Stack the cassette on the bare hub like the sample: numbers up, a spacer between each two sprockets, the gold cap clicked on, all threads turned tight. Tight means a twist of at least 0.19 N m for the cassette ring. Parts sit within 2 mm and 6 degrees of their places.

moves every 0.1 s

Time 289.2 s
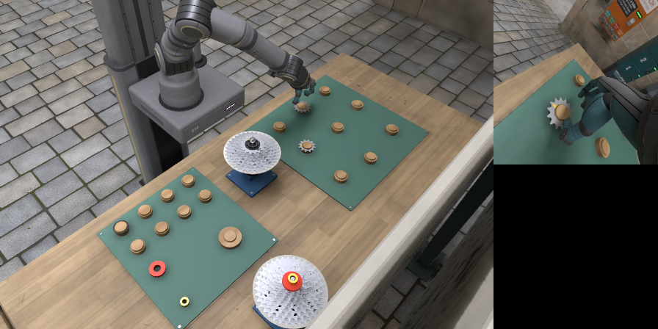C550 R551712499501600501571499570032t513508592i513570592m505537563e472619463

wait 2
Rt500499502i500502503
Rt501495508i499507509
Rt502489512i500514512
Rt500484510i500514509
Rt499486504i501511503
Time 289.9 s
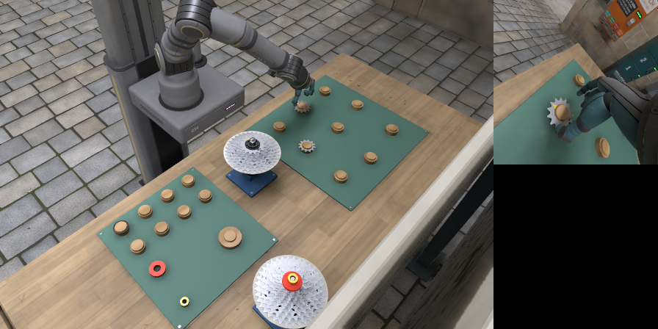C550 R551712499501600501571499570050t514498603i512585604m505537563e472619463

Rt499493500
Rt499497499
hold
Rt499504501i500498501
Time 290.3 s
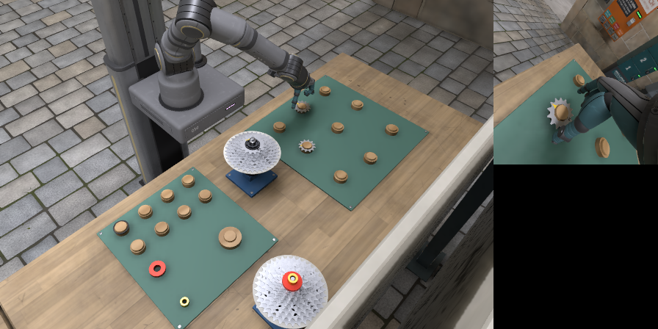C550 R551712499501600501571499570060t513490603i513589604m505537563e472619463

R499503499t500506501i500495501
R499508499
R498513499i500495501
R498515500
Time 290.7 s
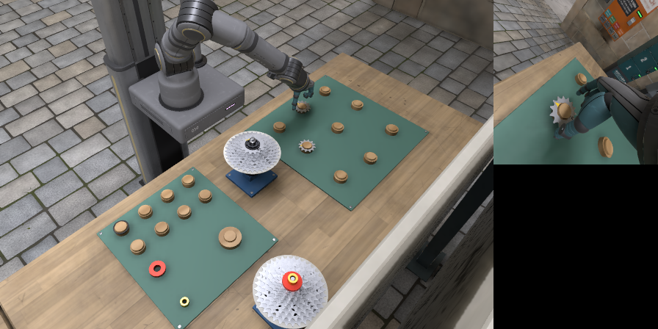C550 R551715498501600501572499570051t513496604i513583605m505537563e473620462

R498515500
R499514500
R500511499
hold
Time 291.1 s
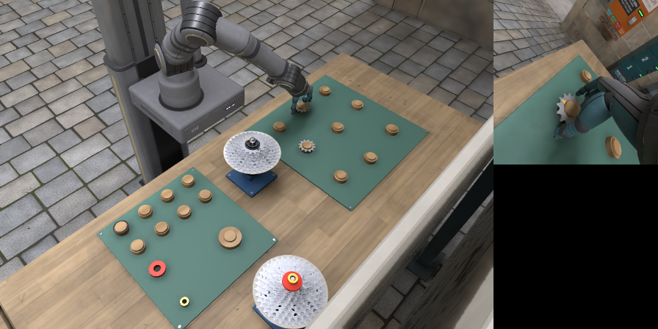C550 R550719499501600501571499570051t513496604i513582605m505537563e475622461

hold
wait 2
Rt500505500i500496500
Rt500511500i500490500
Rt500513500i500489500
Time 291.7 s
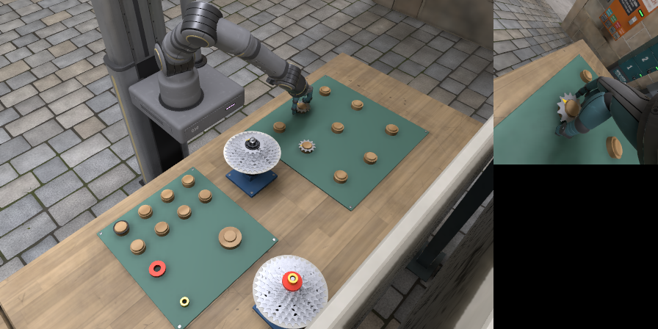C550 R551720499501600501571499570044t513501604i513578606m505537563e476623460

Rt500510500i500490500
Rt500502500i500499500m500500498
Rm500500497
hold
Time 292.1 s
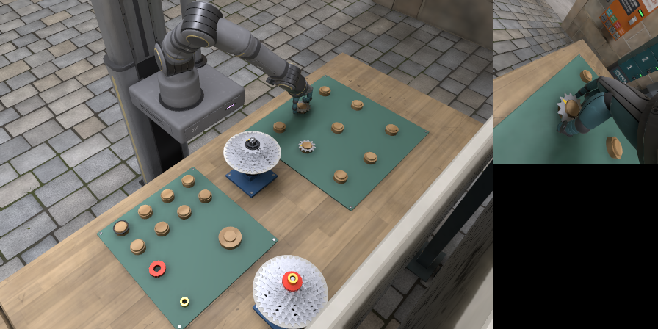C550 R551720499501600501571499570038t513505604i513575605m505537561e476623460

Rt500503500i500496500m500500498
hold
hold
hold
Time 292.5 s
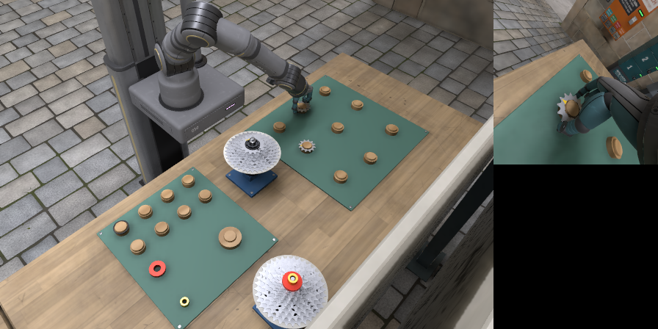C550 R551720499501600501571499570038t513505604i513574605m505537560e476623460

R499495500
R499491500
R500487499
R500485499
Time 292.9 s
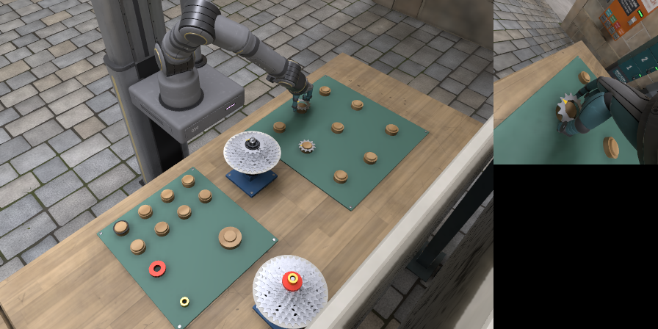C550 R550717499501600501571499570038t513505604i513574605m505537560e475622461

R499480497
R496474494
R491466486
R486459476
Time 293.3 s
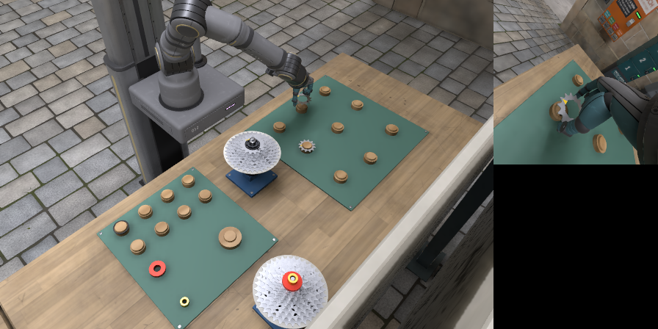C550 R549708496501600501572498570038t513505604i512574605m505537560e470618463

R479456465e459481511
R474456457
R470459452
R469463448
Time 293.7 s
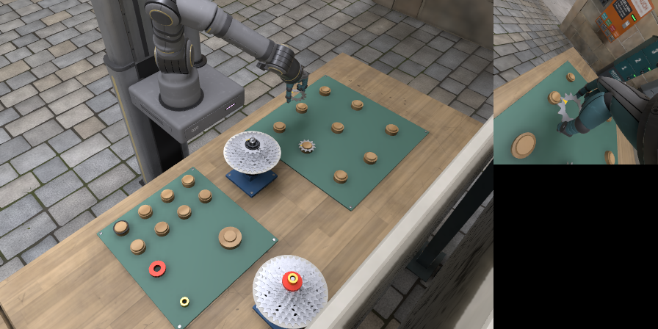C550 R541694483501600501572498570038t513505604i512574605m505537560e456612467

R467466445
R466469443
R465472442
R465474441e477502501
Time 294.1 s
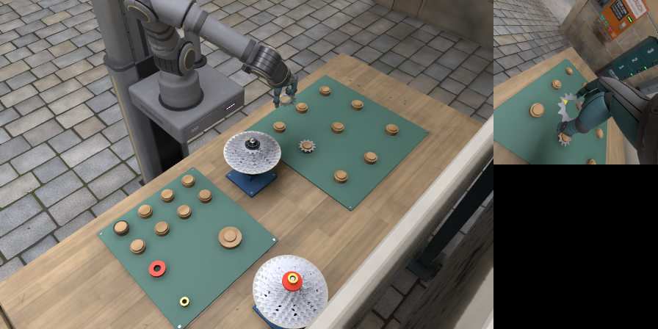C550 R531685467502600501572498570038t513505604i512574605m505537560e444611468

R465477440
R464480439
R464484439
R463488439
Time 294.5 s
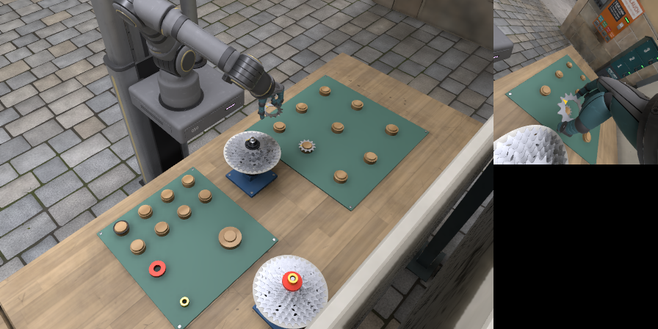C550 R520678448502600501571498570038t513505604i512574605m505537560e438613467

R465493442
R468499447e493513482
R475508458
R483515471
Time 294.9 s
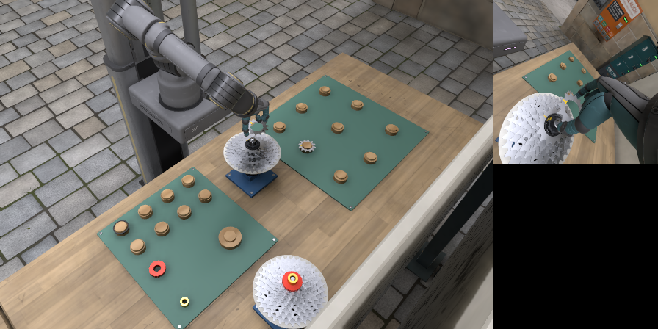C550 R508678429501600501571498570038t513505604i512574605m505537560e435618461

R491519483
R496519492
R499517497
R500515500
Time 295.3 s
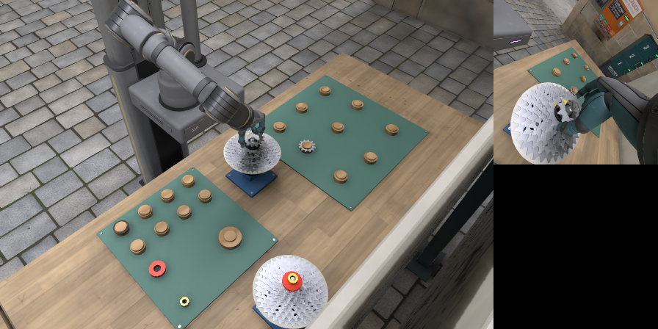C550 R506684426501600501571498570038t513505604i512574605m505537560e434620457

R500510500
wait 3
R500500500
hold
hold
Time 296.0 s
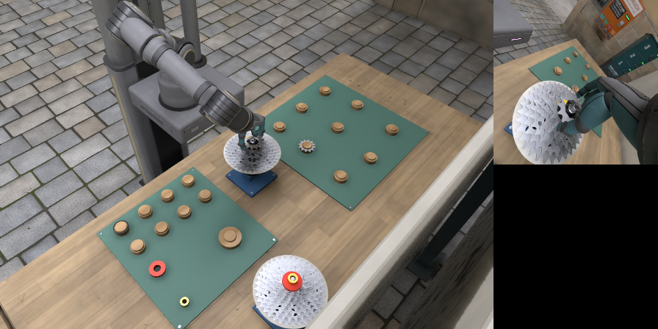C550 R506686426501600501571499570038t513505604i512574605m505537560e434621456

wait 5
R501501499503500504500
R501503499506500507500t499503500i501497500m500500499
R501504499506500508500
R501503499505500506500
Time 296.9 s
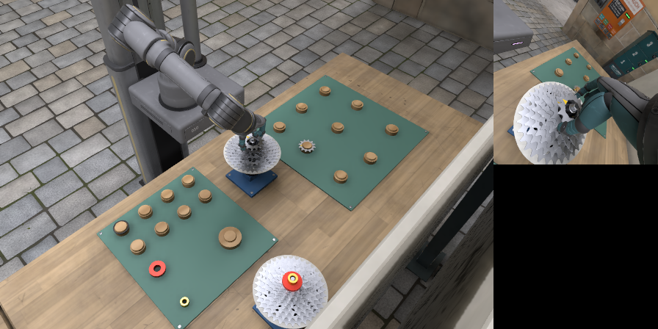C550 R506686426496600506572499570038t512505604i513574605m505537559e436623454

R500502499
R500501500
R499501501500500500500
R499500502499500499500
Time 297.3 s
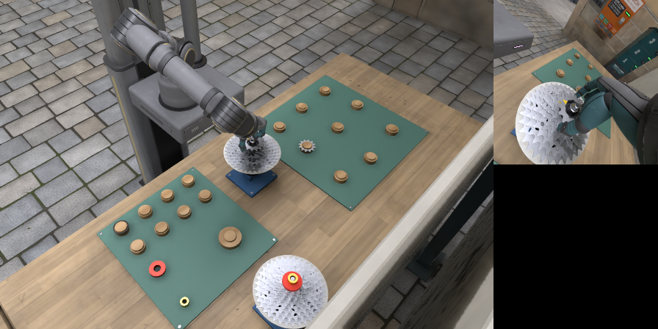C550 R506687426493599508572500570038t512505604i513574605m505537559e437623453

R499500501497500497500
R499501501495500496500
R499501500495500495500
R499501500495500495500t501503500
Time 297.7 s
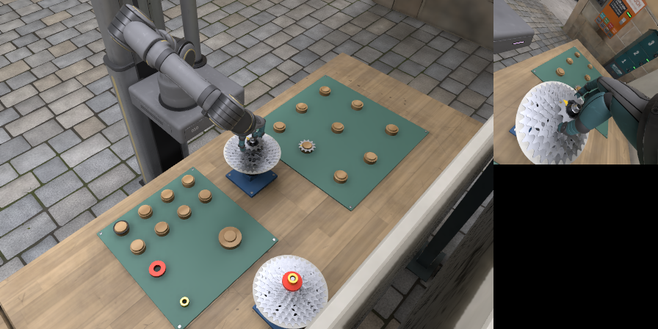C550 R506687426497600504572500570038t512505604i513574605m505537559e435622455

R499501500496500496500
hold
hold
hold
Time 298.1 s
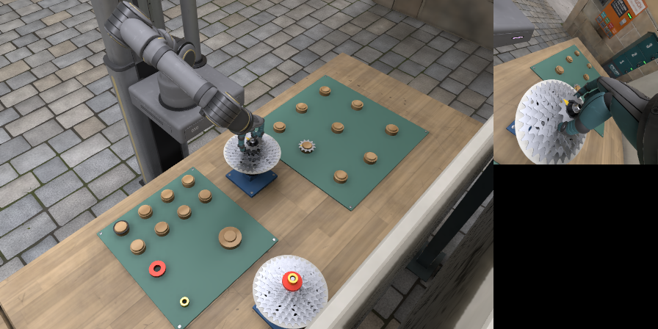C550 R506688426500600500572500570037t512505604i513574605m505537559e433621456

hold
hold
hold
hold
Rt502503500i499497500
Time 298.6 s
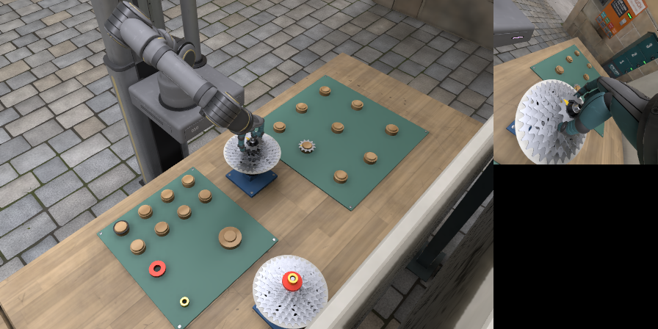C550 R506688426500600500572500570037t512505604i513574605m505537559e433621456

hold
Ri499498501
Rt501499501i500502501
Rt500494501i500505501m500500502
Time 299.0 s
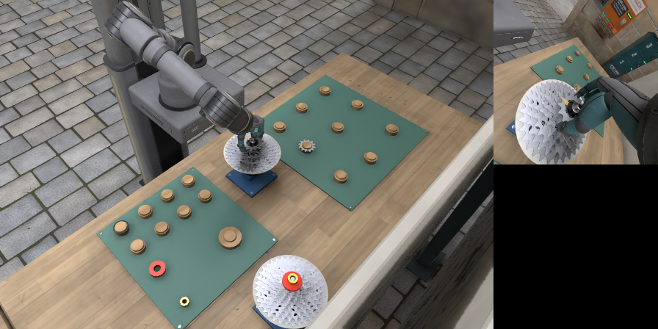C550 R506688426500600500572500570039t514505605i512575606m505537559e433621456

Rt500490500i501512499m500500503
Rt500490500i501513498m500500503
Rt499490498i500508498m500500502
Rt499493499i500504499
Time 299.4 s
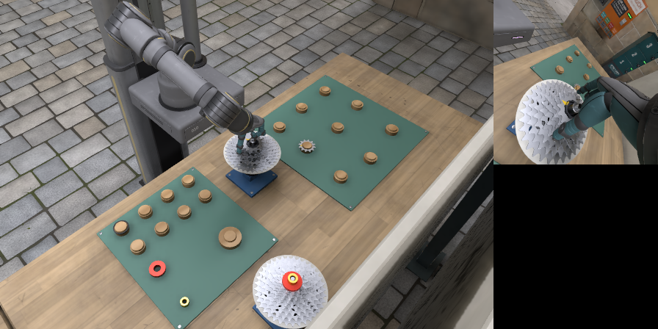C550 R506688426500600500572500570057t513493604i513588604m505537562e433621456

hold
hold
R499493499t500503501i500499501e502496504
R496485497500501500500t500509500i500494502
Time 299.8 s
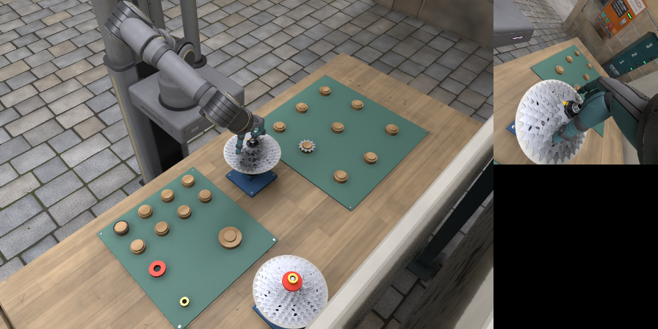C550 R506687426500600500572500570058t512491604i513588604m505537562e434621457

R488478492500504500500t501512495i500489497
R477475487501507500500t500513490i500486491
R462478479500511500500t500511487i500488488
R451483473500515500500t500507495i500494496e482493518
